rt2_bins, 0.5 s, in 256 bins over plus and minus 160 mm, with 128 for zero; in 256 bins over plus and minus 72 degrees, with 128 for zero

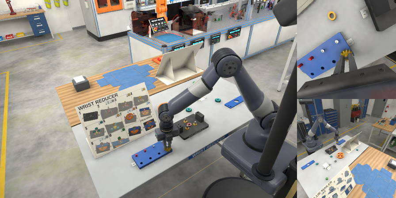R 309 408 43, 0 -1 -100, -26 -97 1, 15. Base. Camera -291 805 834, 74 -38 -56, -51 -86 -8

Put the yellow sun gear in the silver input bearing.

0 129 127 142 128 128 128 255 128 128 128
